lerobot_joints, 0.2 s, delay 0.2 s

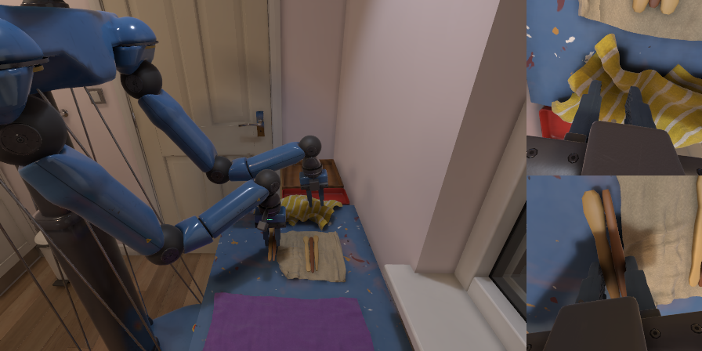R joints -38 19 88 -1 -106 -52, 456 73 877, 3 0 -100, 100 -1 3, 25. L joints 2 26 84 1 -103 -94, 613 235 917, 13 0 -99, -99 3 -13, 30. Torso joints 708. Base. Camera 494 -612 1504, -7 87 -48, 100 6 -5
{"right_j1.pos": -38.1, "right_j2.pos": 19.1, "right_j3.pos": 88.2, "right_j4.pos": -1.1, "right_j5.pos": -105.8, "right_j6.pos": -51.5, "right_grip.pos": 27, "left_j1.pos": 2.3, "left_j2.pos": 26.1, "left_j3.pos": 84.2, "left_j4.pos": 0.5, "left_j5.pos": -102.7, "left_j6.pos": -93.9, "left_grip.pos": 32, "t1.pos": 708.4, "forward.pos": 0.0, "left.pos": 0.0, "turn_left.pos": 0.0}

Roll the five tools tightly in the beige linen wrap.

{"right_j1.pos": -33.9, "right_j2.pos": 27.2, "right_j3.pos": 75.4, "right_j4.pos": -1.1, "right_j5.pos": -101.0, "right_j6.pos": -54.3, "right_grip.pos": 24, "left_j1.pos": 2.3, "left_j2.pos": 26.1, "left_j3.pos": 84.2, "left_j4.pos": 0.5, "left_j5.pos": -102.7, "left_j6.pos": -93.9, "left_grip.pos": 32, "t1.pos": 708.4, "forward.pos": 0.1, "left.pos": 0.0, "turn_left.pos": 0.0}
